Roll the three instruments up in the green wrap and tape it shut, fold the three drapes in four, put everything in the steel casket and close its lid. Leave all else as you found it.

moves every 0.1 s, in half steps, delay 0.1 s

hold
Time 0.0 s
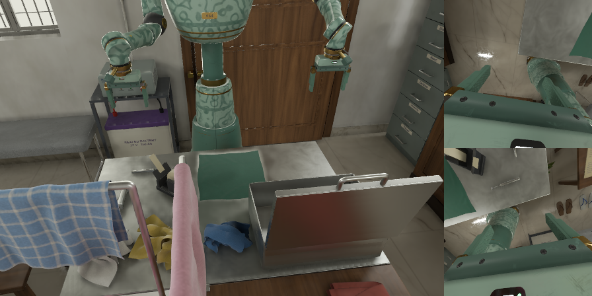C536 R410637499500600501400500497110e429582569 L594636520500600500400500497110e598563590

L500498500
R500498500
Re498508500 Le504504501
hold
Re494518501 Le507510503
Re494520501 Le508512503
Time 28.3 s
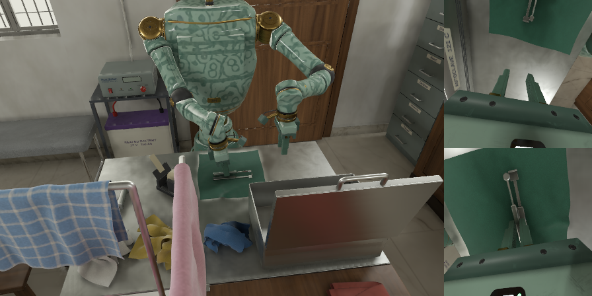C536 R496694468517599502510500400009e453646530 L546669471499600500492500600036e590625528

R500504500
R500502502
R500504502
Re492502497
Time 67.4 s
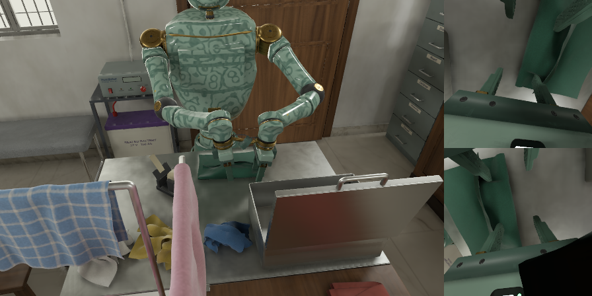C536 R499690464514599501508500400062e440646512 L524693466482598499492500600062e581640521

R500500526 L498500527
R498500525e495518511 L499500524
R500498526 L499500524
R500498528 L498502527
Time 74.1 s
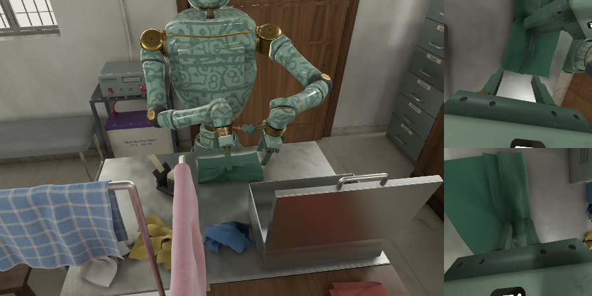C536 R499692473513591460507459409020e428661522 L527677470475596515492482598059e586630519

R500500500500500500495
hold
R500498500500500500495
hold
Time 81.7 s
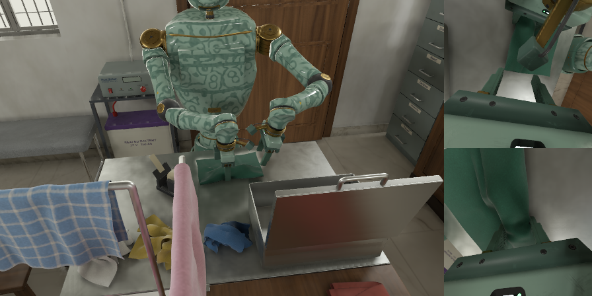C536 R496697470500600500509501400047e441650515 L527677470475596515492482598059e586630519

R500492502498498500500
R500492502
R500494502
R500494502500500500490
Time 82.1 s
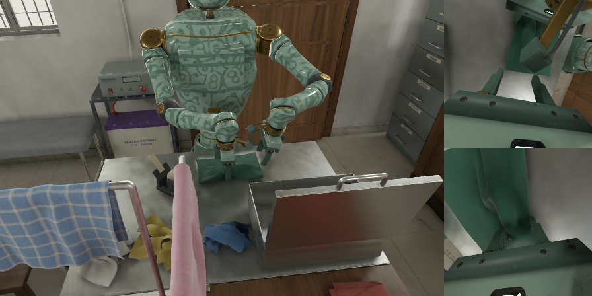C536 R496696470500600499510499401040e441650515 L527677470475596515492482598059e586630519

R500500502500500500490
R500500500500500500490
R498502500502500500490
R500500500500500500490
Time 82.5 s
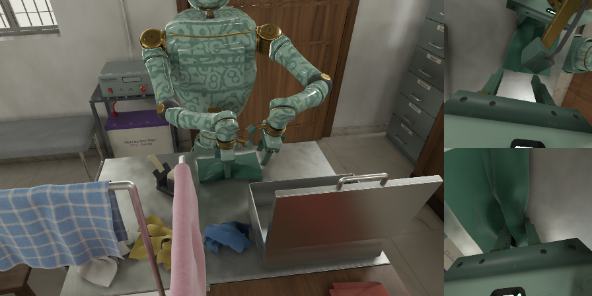C536 R496695470500600499510499401027e441650515 L527677470475596515492482598059e586630519

R500500500500500500490
R500500502
hold
hold
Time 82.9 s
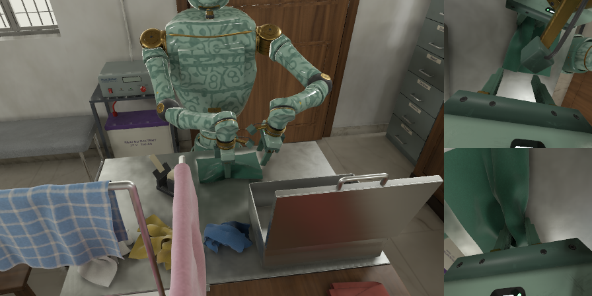C536 R496695470500600500510500401027e441650515 L527677470475596515492482598059e586630519

hold
hold
hold
hold
hold
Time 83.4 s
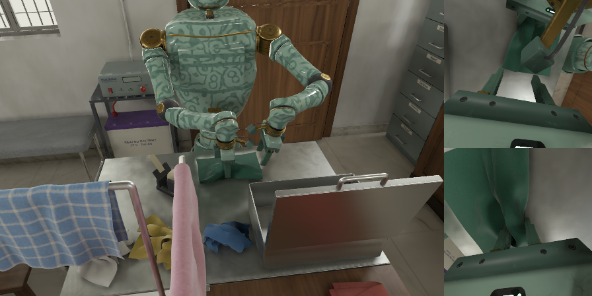C536 R496695470500600500510500401027e441650515 L527677470475596515492482598059e586630519

hold
hold
hold
hold
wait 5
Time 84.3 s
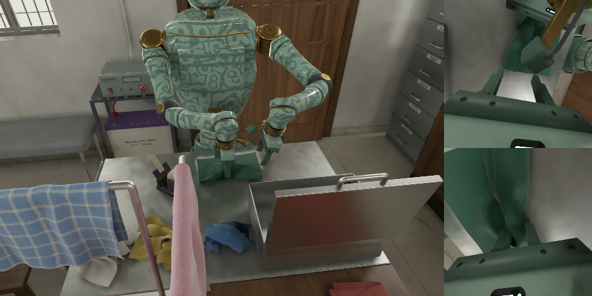C536 R496695470500600500510500401027e441650515 L527677470475596515492482598059e586630519

hold
hold
hold
hold
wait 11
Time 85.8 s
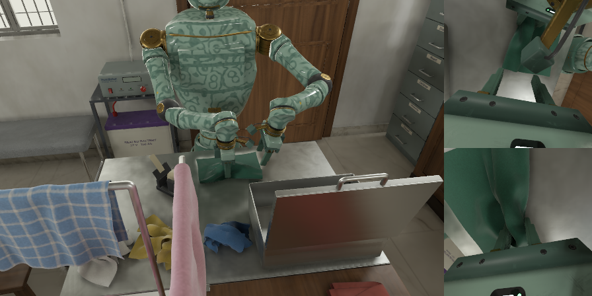C536 R496695470500600500510500401027e441650515 L527677470475596515492482598059e586630519

hold
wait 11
R498498502490502499500
R498494502482502499500
R498492502477500497500
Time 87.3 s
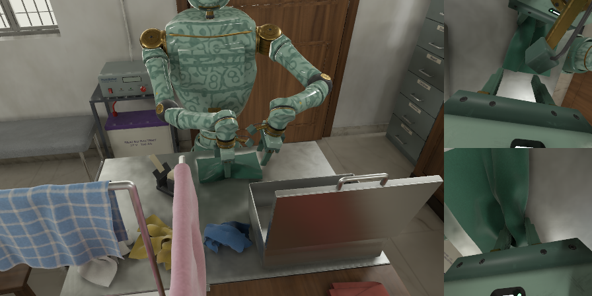C536 R496695470500600494509494401027e440651515 L527677470475596515492482598059e586630519

R500492502477500497500
R500492502473502498500
R500492502471502498500
R500492502469500496500
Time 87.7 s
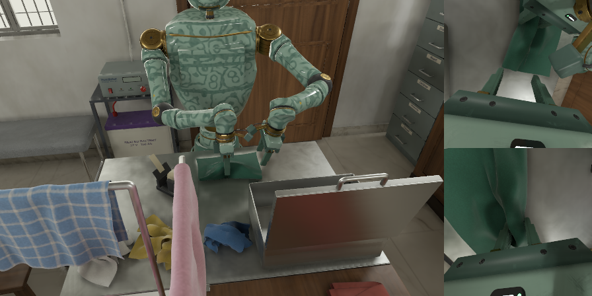C536 R496694470502597476509476403027e435655518 L527677470475596515492482598059e586630519

R500492502469500496500
R501492504471500496500
R501490504471500498500
R499490504469500498500
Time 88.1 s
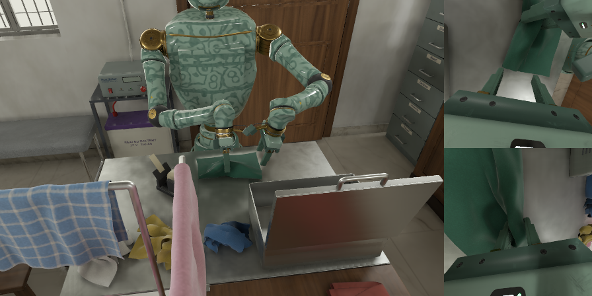C536 R496693470504590457508457410027e429659521 L527677470475596515492482598059e586630519

R499490504469500496500
R499492506469500496500
R501492506469500496500
R501492506469500498500
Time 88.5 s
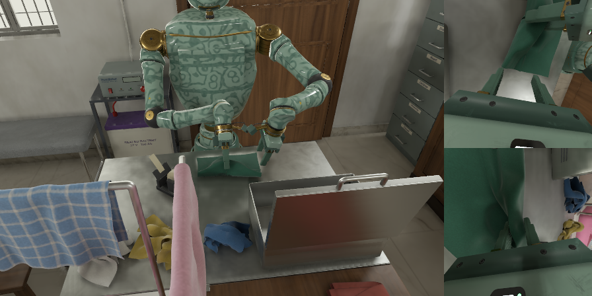C536 R496691471505578438507437422026e425662523 L527677470475596515492482598059e586630519

R501492506469500498500
R499492508469500496500
R499492506469500496500
R501490508469498496500
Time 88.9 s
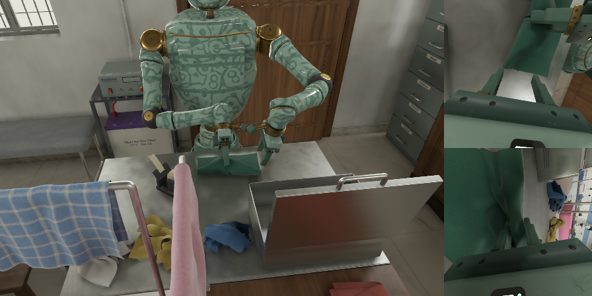C536 R496689473507559420505419441026e422664525 L527677470475596515492482598059e586630519

R499490508469500498500
R499490508469500496500
R499490506471500496500
R499494504482500499500
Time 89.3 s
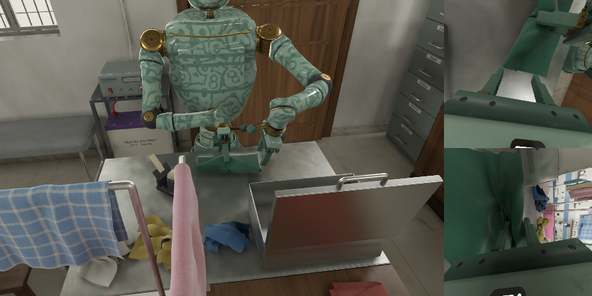C536 R496687474508539408503408461026e420665527 L527677470475596515492482598059e586630519

R500498502
hold
hold
hold
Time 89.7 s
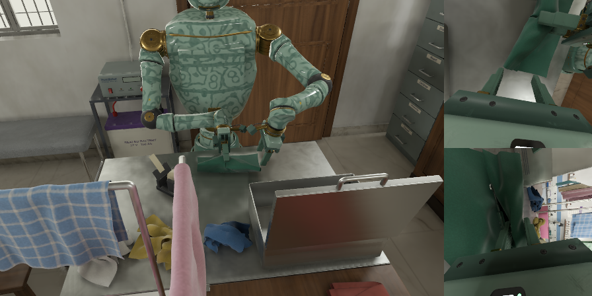C536 R496687474508534406503406466026e420665527 L527677470475596515492482598059e586630519

L511506508493498509512
L522514515486498518524
L529518518483498521500
L527518516481496521512
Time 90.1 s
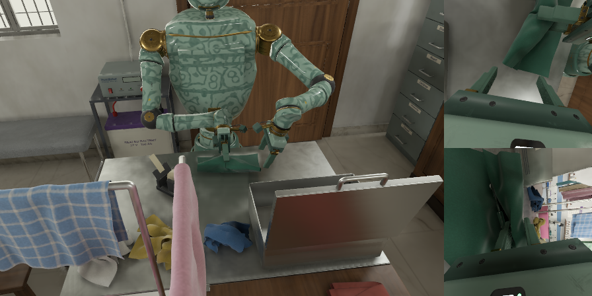C536 R496687474508534406503406466026e420665527 L531679472467594509492488599083e591633524

L527516516483496521500
L525516517483498521500
L514518514481500519500
L502520514481500519503
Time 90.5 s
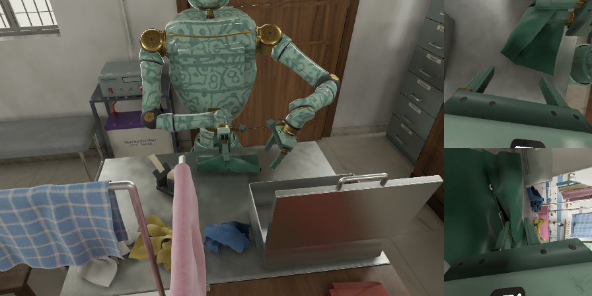C536 R496687474508534406503406466026e420665527 L536683475453588495491501600095e600639537

L494520515481502521500
L494522513481502521500
L494522513479502519500
L496518513480502517500
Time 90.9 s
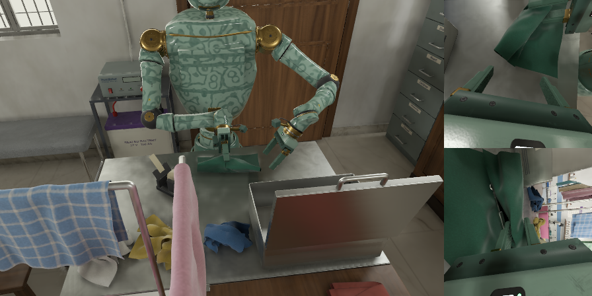C536 R496687474508534406503406466026e420665527 L535687478440578483491514599098e604644549

L497510508488502512500
hold
hold
hold
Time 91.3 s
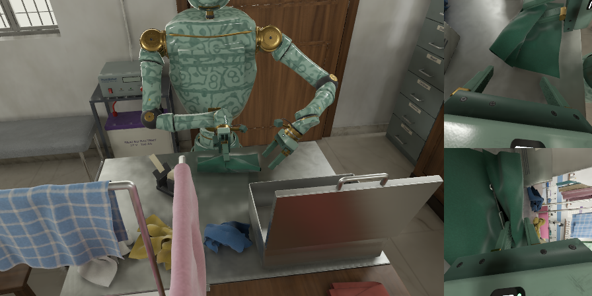C536 R496687474508534406503406466026e420665527 L535689479435572478491521597098e605646555

hold
R499500496512500500500e501492490 L502492500507498491492
R501502492525500502500 L503484495512496482482
R501502490529500502500 L505480493513496480500
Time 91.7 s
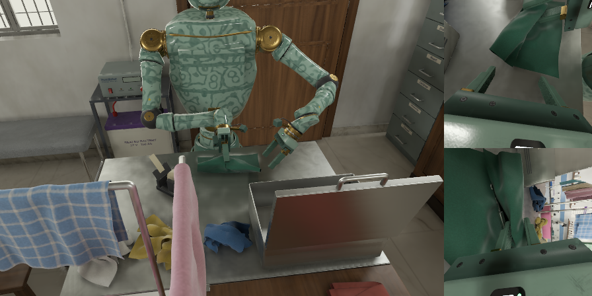C536 R496687474508538408504407462026e420665527 L535689479436574479491519598091e605645554

R499502490531500502500 L505480493513496480490
R499500492531498502500 L505480495513496478500
R501500492531498502500 L505480493513498478495
R501502494529500502500 L503484492512498482500
